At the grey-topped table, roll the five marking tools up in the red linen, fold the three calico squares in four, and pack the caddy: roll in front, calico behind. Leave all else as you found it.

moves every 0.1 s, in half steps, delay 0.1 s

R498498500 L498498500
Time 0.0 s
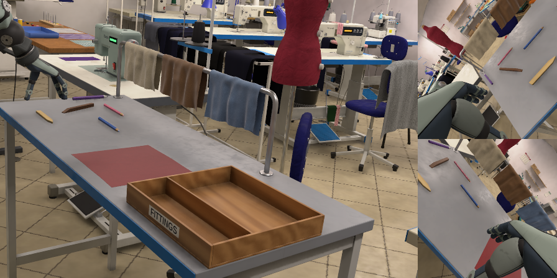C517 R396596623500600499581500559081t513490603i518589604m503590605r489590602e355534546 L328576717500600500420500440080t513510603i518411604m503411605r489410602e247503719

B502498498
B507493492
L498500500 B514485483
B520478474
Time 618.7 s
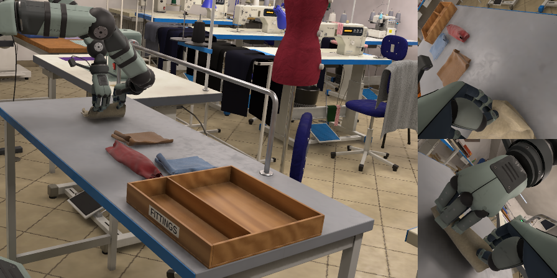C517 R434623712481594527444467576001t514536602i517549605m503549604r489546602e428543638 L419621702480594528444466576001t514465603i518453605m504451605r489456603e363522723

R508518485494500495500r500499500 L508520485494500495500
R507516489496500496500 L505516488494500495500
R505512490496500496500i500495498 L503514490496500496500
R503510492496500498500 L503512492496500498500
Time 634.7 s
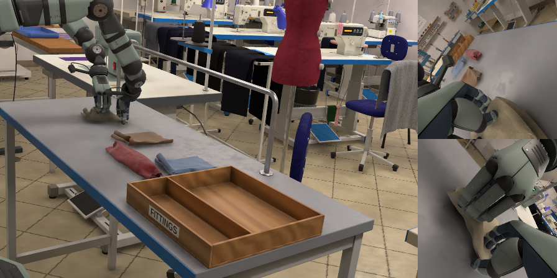C517 R439631702499600504464496593028t513520604i518560605m503560605r489558603e426530641 L421621700499600501451499587000t513465602i517452604m503452604r490455603e358528738

Ri500499500m500500501r500499500
Rt500504499i500497499m500499500r500497500
Rt501509498i500494499m500498500
Rt501511497m500497499
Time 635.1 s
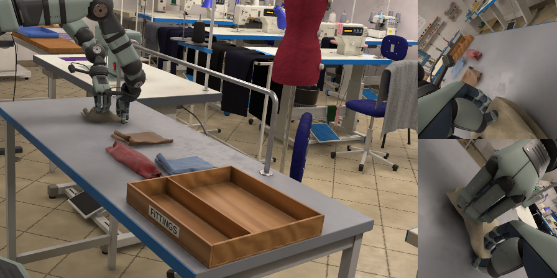C517 R439631702499600504464496593022t513523604i518557605m503559605r489556602e426530641 L421621700499600501451499587000t513465602i517452604m503452604r490455603e358528738

R498502500i499495499r500498500
Rt500505499i499496499m500497500r500498500
R496500500m500498500
Rt500503500
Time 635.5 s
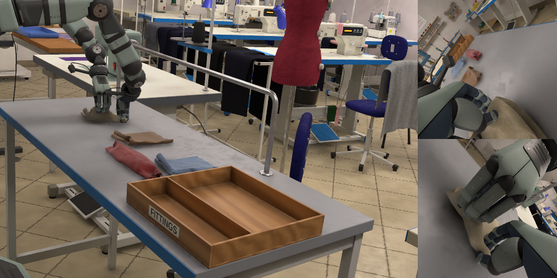C517 R439631702499600504464496593010t514532602i517552604m503556604r489552602e426530642 L421621700499600501451499587000t513465602i517452604m503452604r489455603e358528738

R498500502i500497500m500498500r500498500
R498500502t500503499
Rt500503499i500497500m500498500r500498500
R496500502t499504499i500497499m500498500r500498500
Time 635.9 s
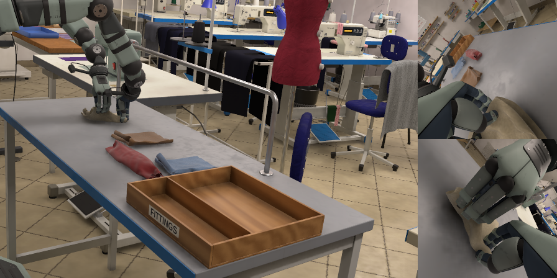C517 R439631703499600503464496593007t514533602i517550604m504554604r489551602e426530642 L421621700499600501451499587000t513465602i517452604m503452604r489455603e358528738

hold
R498500502m500498500
R498500502t500504499i500498500r500499500
hold
R496500502i500497500m500498500r500499500
Rt499504499r500499500
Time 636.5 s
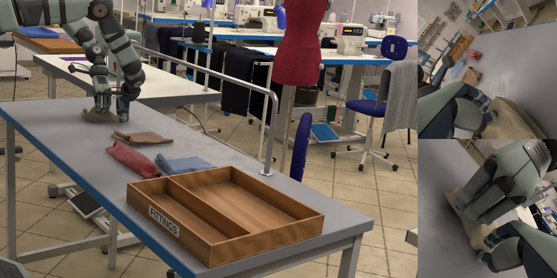C517 R439631703499600503464496593004t514534602i517549604m504552604r489549602e426530642 L421621700499600501451499587000t513465602i517452604m503452604r489455603e358528738

R496500502r500499500
Rt499505499i500497499m500498500r500498500
R498500502
R498500504
Rt500506498i500496499m500498499r500499500
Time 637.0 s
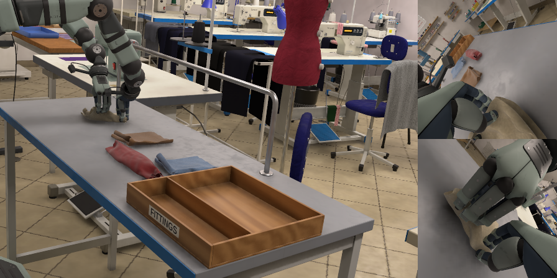C517 R439631704499600503464497593003t514534603i517548604m503551605r489547602e426530643 L421621700499600501451499587000t513465602i517452604m503452604r489455603e358528738

hold
R496500500
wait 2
R496494502500498500500m500498500 L496496500
R495488506500494500500 L496494502
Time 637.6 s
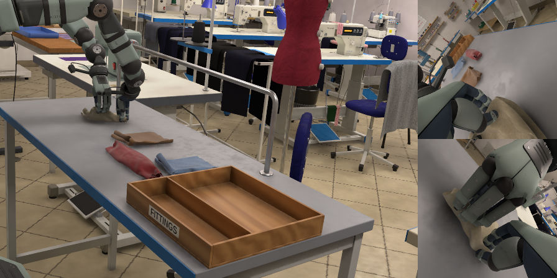C517 R438631704499600503464497593002t514535603i517548604m503550604r489546602e425530643 L421621700499600501451499587000t513465602i517452604m503452604r489455603e358528738

R493482509500492500500r500499500 L496492504
R491476511500490500500 L494492503
R490468515500488500500t500506498i500495499 L491486505
R488462517500488500500 L489478507
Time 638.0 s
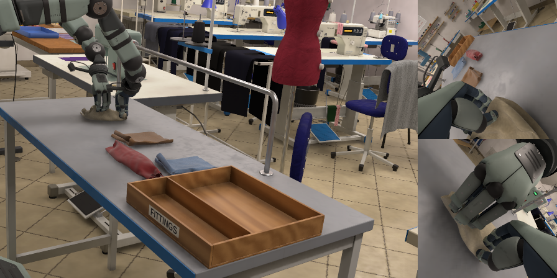C517 R437626706498600503457497590001t514535603i517548605m503549604r489546603e424527644 L420620701499600501450499587000t513465602i517452604m503452604r490455602e357526738

R486462519500488500500 L487472511502496500500
R484464519502488500500i500495498m500498499r500499499 L487470513504492502500
R484464519502490502500t500507498 L489472511504492502500
R484464519502492502500 L489478507504494502500
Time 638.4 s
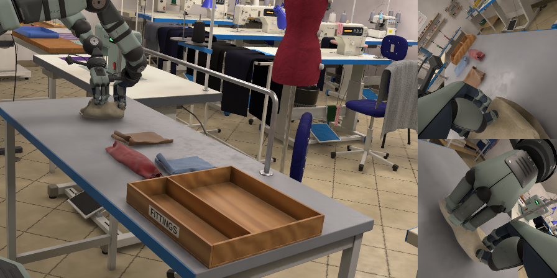C517 R435618711497600504450495586001t514535603i517547605m503548604r489545602e423524646 L418614703498600503447496585000t513465602i517452604m503452604r490455602e355520740

R484466519502492500500m500499500r500499500 L491480507
R482466518502490500500 L491480509502496502500
R482464518500490500500i500494498m500498500r500499500 L489474511502494502500
R484464519500492502500t499507497 L487466515504494500500
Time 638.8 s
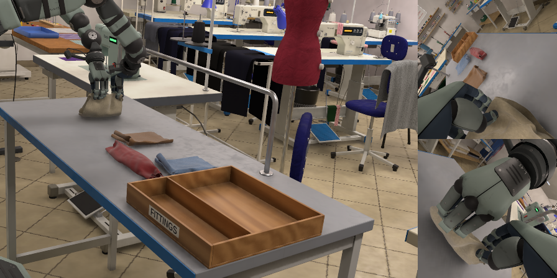C517 R432611715497600505444494583001t514535603i518548605m503549605r489545602e421520647 L416609705496600505444494582000t513465602i517452604m503452604r490455602e352516740

R484466519502494502500 L484464517504494500500
R484466519504496500500 L484466517504496502500
R482464518504498502500 L484466517504498504500
R482466516 L484466519504500504500
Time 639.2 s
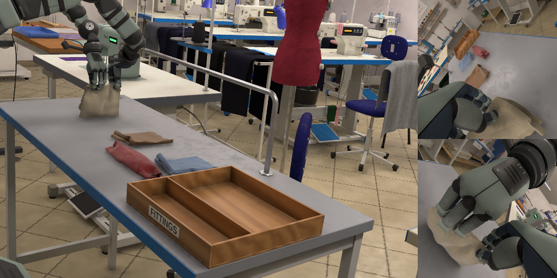C517 R428604719495600506441492581001t514535603i518547605m503548605r489544602e419517648 L413602709495600507441491580000t513465602i517452604m503452604r490455602e348509741

R484466517504500502500r500499500 L484466519504500502500
R484466519504500502500 L484466519504500502500
R484466519504500502500 L484466519504500502500
R484464519504500502500 L482466518504500502500
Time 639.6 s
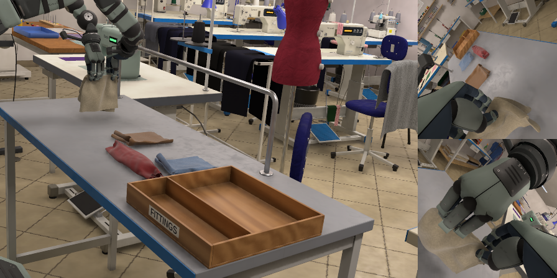C517 R426597723493599509442489580001t514535603i518547605m503548605r489544602e418514648 L410595713493599510441488580000t513465602i517452604m503452604r490455602e343503741

R482464516504500502500 L484466519504500502500
R482466516504500502500 L484464519504500502500
R482466518504500502500 L484466519504500502500
R484466517504500502500 L484468517
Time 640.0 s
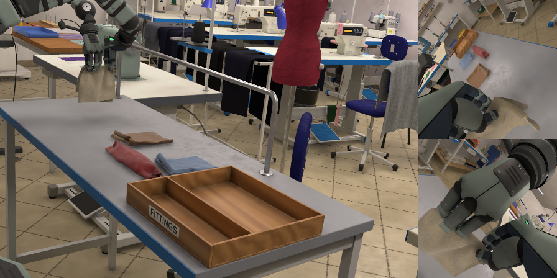C517 R422590728491599511442486580001t514535603i518547605m503548605r489544602e416511648 L407587718491599513441485580000t513465602i517452604m503452604r490455602e339498741

R487470515 L487472515502500502500
R489476513502500502500 L489476513504500502500
R491480509 L491482511
R494486503502500500500 L493486507502500502500
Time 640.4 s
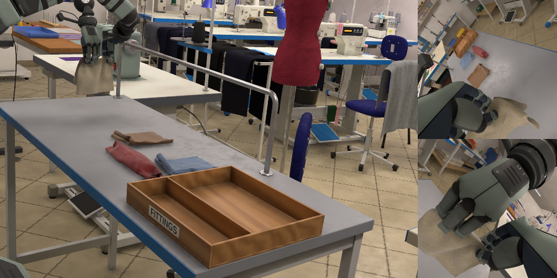C517 R420585731490599513442484580001t514535603i518547605m503548605r489544602e415510648 L405582721490598514442483579000t513465602i517452604m503452604r490455602e335495741

R494492501
hold
hold
hold
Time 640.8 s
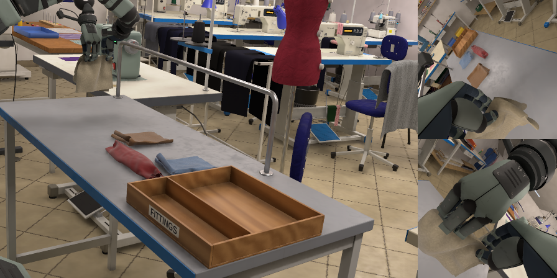C517 R420584731490599513442483580001t514535603i518547605m503548605r489544602e415509648 L404582721489598515442482579000t513465602i517452604m503452604r490455602e335494741

hold
hold
R498500496 L498498496
hold
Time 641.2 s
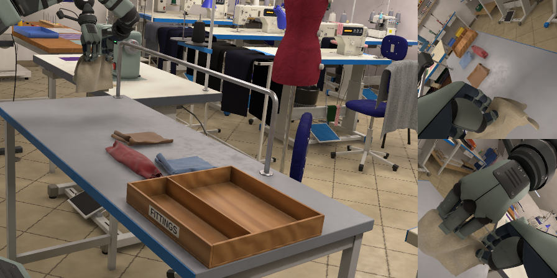C517 R420584731490599513442483580001t514535603i518547605m503548605r489544602e415509648 L405581721489598514442482579000t513465602i517452604m503452604r490455602e335494740

R500498498
hold
hold
hold
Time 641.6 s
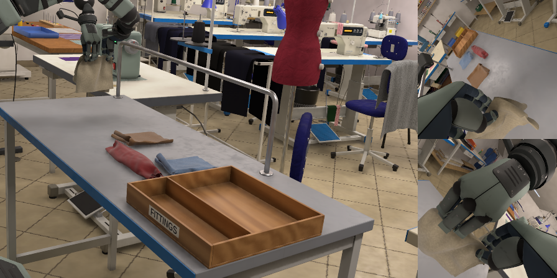C517 R420584731490599513442483580001t514535603i518547605m503548605r489544602e415510648 L405581721489598515442482579000t513465602i517452604m503452604r490455602e335494740

hold
hold
hold
hold
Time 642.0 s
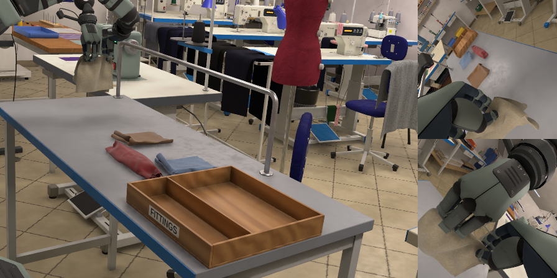C517 R420584731490599513442483580001t514535603i518547605m503548605r489544602e415510648 L405581721489598515442482579000t513465602i517452604m503452604r490455602e335494740

hold
B500497500
B500492500
B499487500
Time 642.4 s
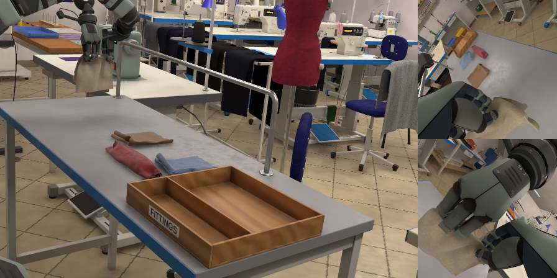C517 R420584730490599513442484580001t514535603i518547605m503548605r489544602e416510647 L405581720489598514442482579000t513465602i517452604m503452604r490455602e336494739

B499482500
B499477500
B498472500
B498467500
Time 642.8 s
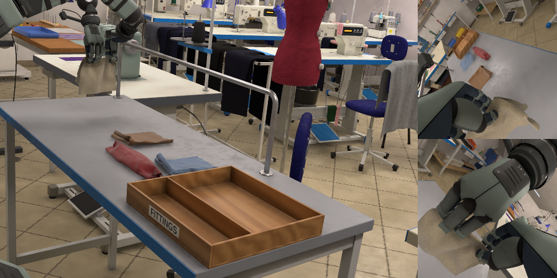C517 R426584722490599513442484580001t514535603i518547605m503548605r489544602e421509639 L410581712489598514442482579000t513465602i517452604m503452604r490455602e341494731

B498463500
B498459500
B497454500
B497451500
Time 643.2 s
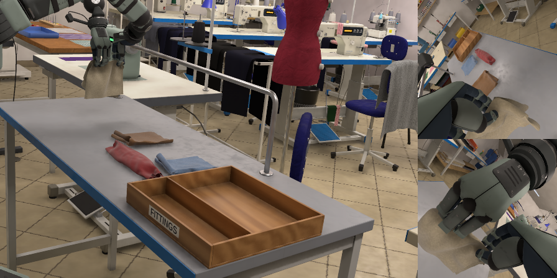C517 R435584707490599513442484580001t514535603i518547605m503548605r489544602e431510624 L420581697489598514442482579000t513465602i517452604m503452604r490455602e351494716

B497448500
B497444500
B497440501
B497438501
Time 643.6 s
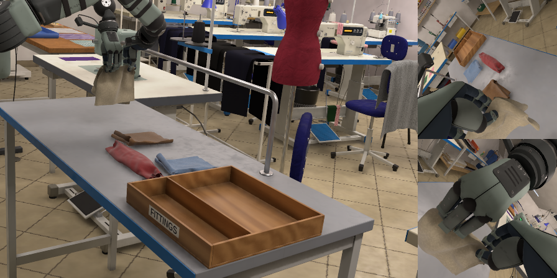C517 R448584687490599513442484580001t514535603i518547605m503548605r489544602e444509604 L433581677489598514442482579000t513465602i517452604m503452604r490455602e364494696

B496436500
B496435500
R496498498 B496432500
B496431500
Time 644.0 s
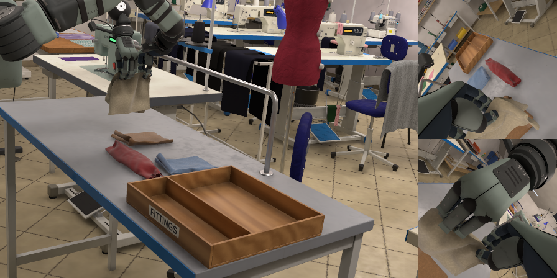C517 R464584663490599513442483580001t514535603i518547605m503548605r489544602e459509580 L448581653489598515442482579000t513465602i517452604m503452604r490455602e379494672

L498500500 B496429500
B496429500
B496429500
B496428500
